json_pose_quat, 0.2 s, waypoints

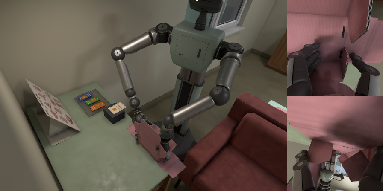R 525 -53 801, 39 69 -61, -92 27 -28, 126, tips 0 -84 141, 23 103 129, 0 103 129, -23 103 128. L 609 105 801, 4 -2 -100, 33 94 0, 80, tips 0 49 145, 23 -48 146, 0 -48 146, -23 -48 146. Base. Camera 1218 288 1824, -66 -37 -65, -53 84 7
{"right": {"position": [0.525, -0.053, 0.801], "rotation": [0.413, -0.584, 0.683, 0.149], "gripper": 0.126, "thumb": [0.000, -0.084, 0.141], "index": [0.023, 0.103, 0.129], "middle": [0.000, 0.103, 0.129], "ring": [-0.023, 0.103, 0.128]}, "left": {"position": [0.609, 0.105, 0.801], "rotation": [0.024, 0.170, 0.985, -0.006], "gripper": 0.080, "thumb": [0.000, 0.049, 0.145], "index": [0.023, -0.048, 0.146], "middle": [0.000, -0.048, 0.146], "ring": [-0.023, -0.048, 0.146]}, "base": [0.000, 0.000, 0.000]}

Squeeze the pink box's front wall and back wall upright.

{"right": {"position": [0.525, -0.051, 0.801], "rotation": [0.408, -0.582, 0.685, 0.160], "gripper": 0.125, "thumb": [0.000, -0.076, 0.146], "index": [0.023, 0.065, 0.147], "middle": [0.000, 0.065, 0.147], "ring": [-0.023, 0.068, 0.147]}, "left": {"position": [0.608, 0.103, 0.791], "rotation": [0.034, 0.165, 0.986, 0.007], "index": [0.023, -0.060, 0.147]}}
